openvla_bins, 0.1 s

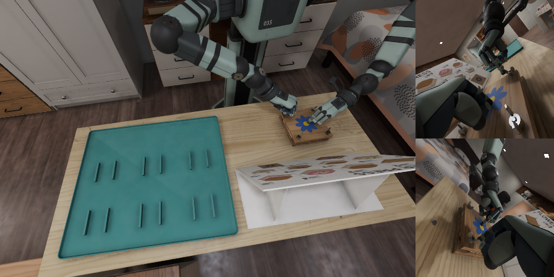R 298 -94 703, 31 58 75, 88 12 -46, 0, tips 17 37 67, 14 46 106, 5 36 62, -8 34 55. L 385 -65 697, -41 59 70, 72 -26 65, 0, tips 18 -37 68, 14 -42 105, 5 -37 63, -9 -34 56. Base. Camera 619, -4 -52 -85

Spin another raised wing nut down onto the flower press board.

125 125 130 128 128 128 0 128 128 128 128 128 128 128 128 128 128 128 128 128 128 128 128 128 128 0 128 128 128 129 129 127 128 128 128 128 128 128 128 128 128
